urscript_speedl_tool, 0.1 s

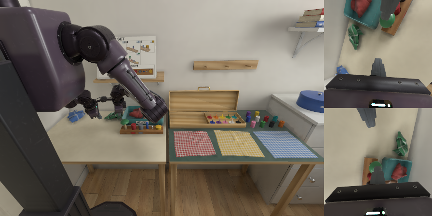R -301 510 865, -20 90 39, -21 -42 88, 0. L -420 513 831, 4 89 45, 32 41 -85, 0. Base. Camera 1482, -1 48 88, 100 2 0

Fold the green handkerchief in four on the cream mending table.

speedl(in_tool([-0.020, 0.003, 0.007, 0.00, 0.00, 0.00]), a=5) # right
rq_move(255) # right
speedl(in_tool([0.018, -0.002, 0.010, 0.00, 0.00, 0.00]), a=5) # left
rq_move(254) # left
set_base([0.004, -0.009, -0.01])
